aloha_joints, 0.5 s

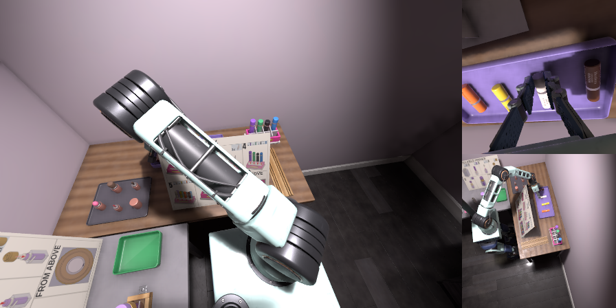R joints -49 58 -14 83 -9 37 50, 534 313 38, 23 -18 -96, 5 98 -18, 20. Torso joints 408. Base. Head -10 54. Camera -8 122 735, 58 -10 -81, -17 -98 0
[-0.849, 1.008, -0.239, 1.451, -0.154, 0.650, 0.874, 0.15, 0.408, 0.000, 0.000, 0.000, -0.176, 0.942]

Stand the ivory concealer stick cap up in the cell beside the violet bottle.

[-0.821, 0.903, -0.229, 1.459, -0.128, 0.753, 0.854, 0.00, 0.408, 0.000, 0.000, 0.000, -0.175, 0.940]
